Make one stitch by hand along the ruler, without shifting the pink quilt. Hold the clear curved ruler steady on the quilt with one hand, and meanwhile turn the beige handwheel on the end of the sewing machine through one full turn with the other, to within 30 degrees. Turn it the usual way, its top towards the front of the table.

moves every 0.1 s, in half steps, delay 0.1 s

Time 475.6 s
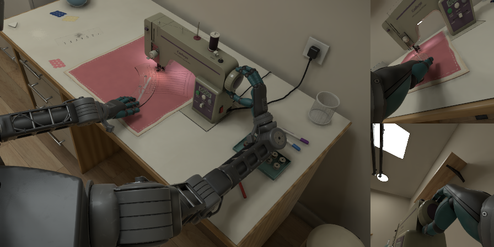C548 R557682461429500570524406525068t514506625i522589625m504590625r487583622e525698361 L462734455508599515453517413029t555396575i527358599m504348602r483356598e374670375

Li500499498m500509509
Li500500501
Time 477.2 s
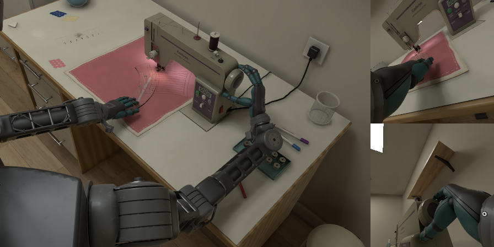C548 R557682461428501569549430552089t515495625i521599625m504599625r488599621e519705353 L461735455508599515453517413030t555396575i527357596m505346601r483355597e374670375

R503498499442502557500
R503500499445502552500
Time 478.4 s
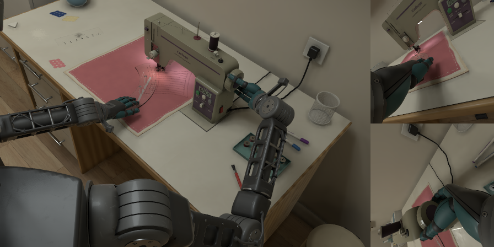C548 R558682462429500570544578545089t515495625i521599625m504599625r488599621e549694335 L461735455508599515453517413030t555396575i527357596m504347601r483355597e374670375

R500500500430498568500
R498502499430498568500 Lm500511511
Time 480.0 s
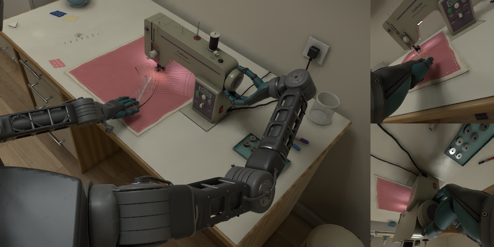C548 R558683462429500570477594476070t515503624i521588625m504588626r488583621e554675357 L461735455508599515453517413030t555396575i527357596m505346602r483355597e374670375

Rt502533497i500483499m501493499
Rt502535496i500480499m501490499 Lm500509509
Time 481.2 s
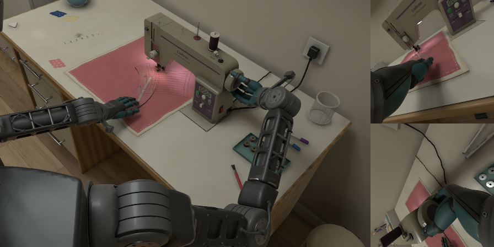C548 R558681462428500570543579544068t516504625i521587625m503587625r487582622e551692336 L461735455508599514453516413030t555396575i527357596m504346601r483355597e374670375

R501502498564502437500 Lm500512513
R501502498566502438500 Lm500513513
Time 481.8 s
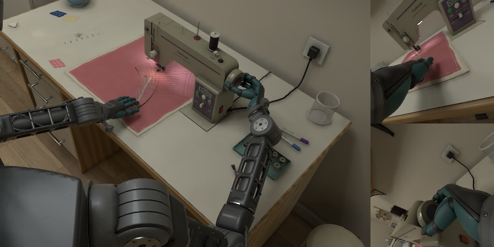C548 R557681462428501570569507572068t517504625i521587625m503587625r488582622e540702330 L461734455508599515453517413030t555396575i527357596m505347603r483355597e374670375

R499504497550502454500e415532558
R499504497551502453500e405520580
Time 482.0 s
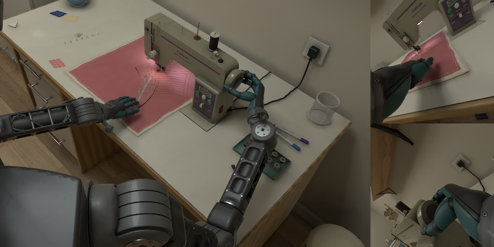C548 R557681462428500570569483571068t517504625i521587625m504587626r487582622e533706334 L461734455508599515453517413030t555396575i527357596m504347602r483355597e374670375

R497504498554500449500e423500588
R497504498559500445500t498536495
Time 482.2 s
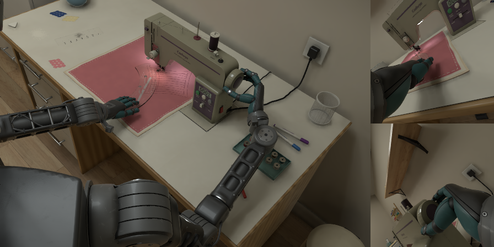C548 R558681461429500570564458565068t517504625i521587625m504588626r487582622e524708341 L461734455508599515453517414030t555396575i527357596m505347603r483355597e374670375

R497504498562500441500 Lm499511510
R497504498565502440500
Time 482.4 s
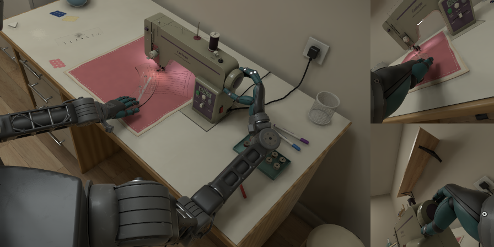C548 R558681461428500570552434554068t517505625i521588625m504588626r487582622e519706350 L461734455508599515453517414030t555396575i527357596m504347603r483355597e374670375

R497502498555502450500 Lm500510510
R497502498538500465500t497535495
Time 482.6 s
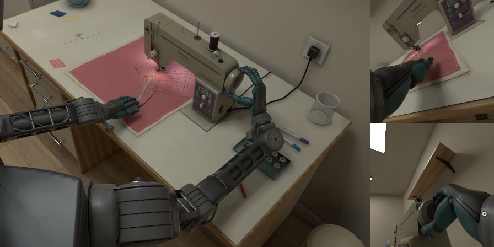C548 R558682461429500570536414537068t517505625i522588625m504588626r487582622e521702357 L461734455508599515453517414030t555396575i527357596m504347602r483355597e374670375

R497502498521500480500
hold
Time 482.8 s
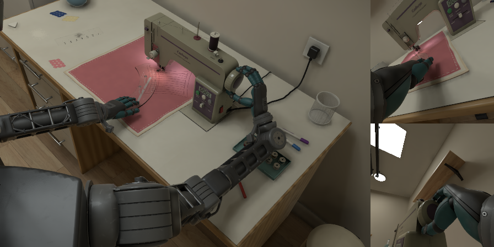C548 R558682461429501570525407526068t515505625i522588625m504589626r487582622e525697362 L461735455508599515453517413030t555396575i527357596m504347602r483355597e374670375

Rm501489498r501497500
hold
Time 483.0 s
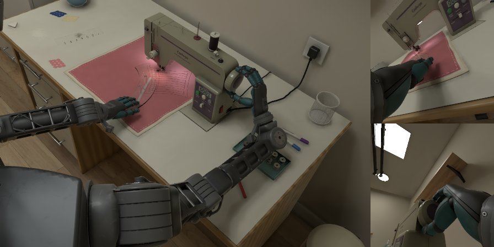C548 R558682461429501570524406526068t515505625i522588625m504589626r487582622e525697362 L461735455508599515453517413030t555396575i527357596m504347602r483355597e374670375

Rt499533495i499479498m501490498
Rt499516500i499490500m500495500r500499500
Rt500499500i500501500m499500500r500501500
Rt500498500i500502500m500502500r500503500
R498502499502500501500t500496500i500504500m500504500r500505500
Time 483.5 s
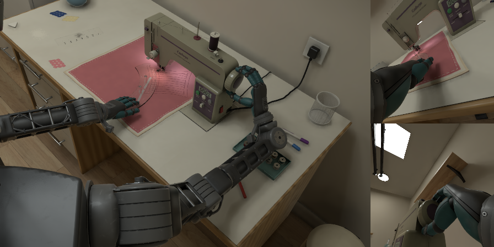C548 R558682461429501570524406526071t515504625i522590625m504590626r488583622e525697362 L461735455508599515453517413030t555396575i527357596m504347602r483355597e374670375

Rt500489500i500511500m500511500r500518500
R498500499i499509501m500511500
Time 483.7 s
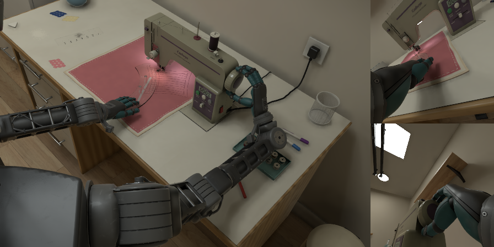C548 R557682461429500570524406525074t515502625i522591625m504592625r488585622e525697362 L461735455508599515453517413030t555396575i527357596m504347602r483355597e374670375

Ri499506500m500507500 Lm501511510
Rm500501500
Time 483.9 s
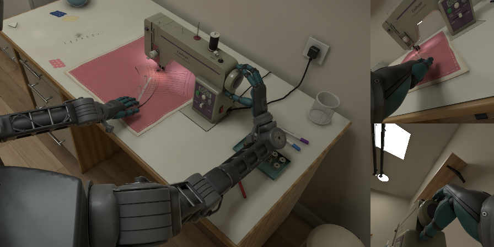C548 R557682461429500570525406525093t515493625i521601626m504601626r487600622e525697362 L461735455508599515453517413030t555396575i527357596m504347602r483355597e374670375

R502500494 L498506496
R507502490 L499500497m500511511
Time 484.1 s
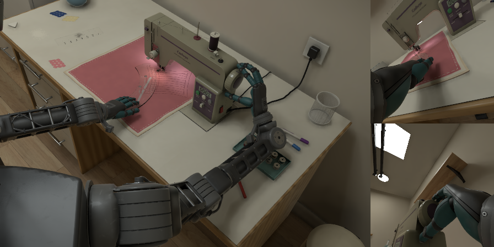C548 R557682461429500570525406525094t515493624i521601626m504602626r487601622e525697362 L461735455508599515453517413030t555396575i527357596m505347602r483355597e374670375

R516502484 L503488502
R527502475 L506472506
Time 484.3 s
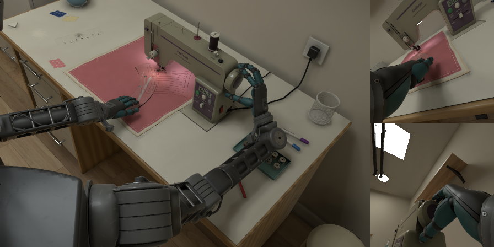C548 R558682460429500570525406525094t515492624i521601626m504601626r487601622e525697362 L461734455508599514453516413029t555396575i527357596m505348603r483355597e374669375

R531500468 L506450509
R532500466 L502428508m500502502
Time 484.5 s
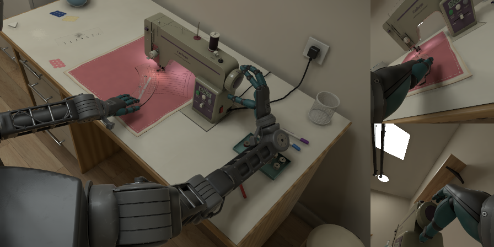C548 R561682457429500570525406525094t515492624i521601626m504601626r487601622e527697360 L462730456507599513453515413025t555396575i527357596m505356611r483355597e375667376

R531500468 L494418501m500493493
R533502469 L487416491m500491491e465464513
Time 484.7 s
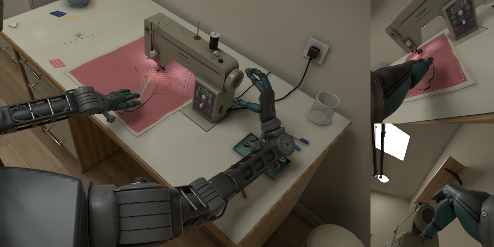C548 R565682454429500570525406525094t515492624i521601626m504601626r487601622e529697358 L462722457507599512453514413025t555396575i527357596m505356612r483355597e373663378

R533502469 L480422477m500492492e452464511
R533500469 L472430467e445468506
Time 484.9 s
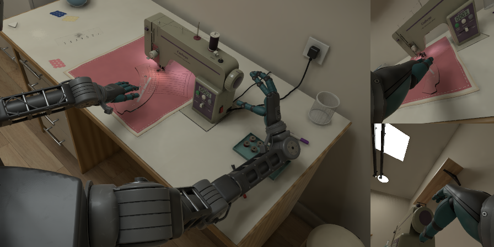C548 R568682450429500570525406525094t515492624i521601626m504601626r487601622e531697357 L460713455507599512453514413028t555396575i527357596m505350605r483355597e368659379

R528500473 L471446468
R518502481 L480464477
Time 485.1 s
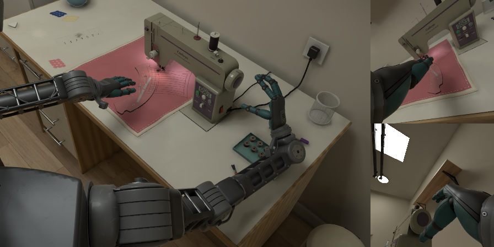C548 R571682448429500570525406525094t515492624i521601626m504601626r487601622e532697356 L458708452507599512453514413030t555396575i527357596m505347603r483355597e365658379

R508502491 L490484486
L496494495
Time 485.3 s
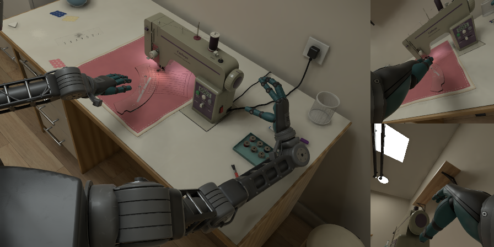C548 R573682446429500570525406525094t515492624i521601626m504601626r487601622e533697355 L456704450507599512453514413030t555396575i527357596m505347602r483355597e361656379

hold
hold
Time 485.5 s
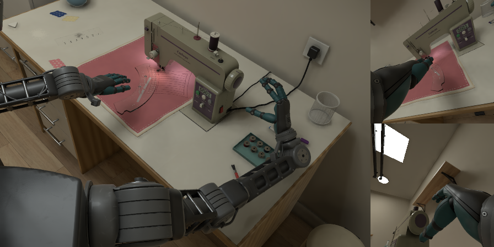C548 R573682445429500570525406525094t515492624i521601626m504601626r487601622e533697355 L455703449507599512453514413030t555396575i527357596m505347602r483355597e360656379

R500500500 L500500500
hold
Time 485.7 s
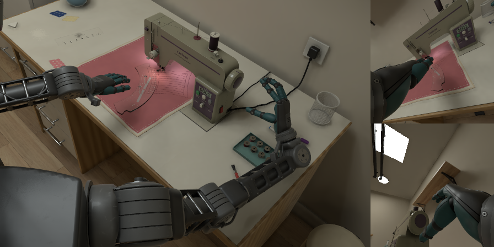C548 R573682445429500570525406525094t515492624i521601626m504601626r487601622e533697355 L455703449507599512453514413030t555396575i527357596m505347602r483355597e360656379

hold
hold
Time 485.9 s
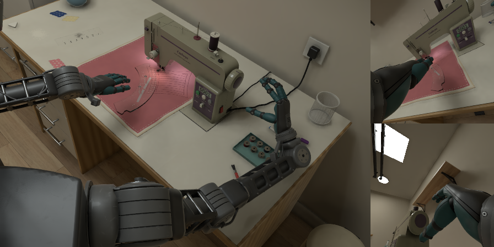C548 R573682445429500570525406525094t515492624i521601626m504601626r487601622e533697355 L455703449507599512453514413030t555396575i527357596m505347602r483355597e360656379

hold
hold
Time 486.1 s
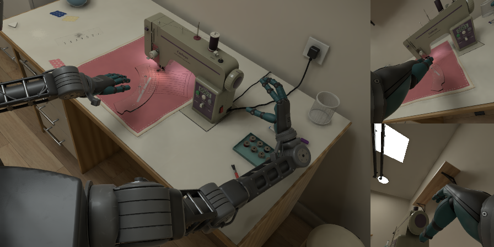C548 R573682445429500570525406525094t515492624i521601626m504601626r487601622e533697355 L455703449507599512453514413030t555396575i527357596m505347602r483355597e360656379

hold
hold
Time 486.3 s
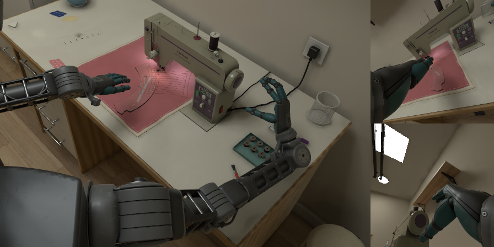C548 R573682445429500570525406525094t515492624i521601626m504601626r487601622e533697355 L455703449507599512453514413030t555396575i527357596m505347602r483355597e360656379

done
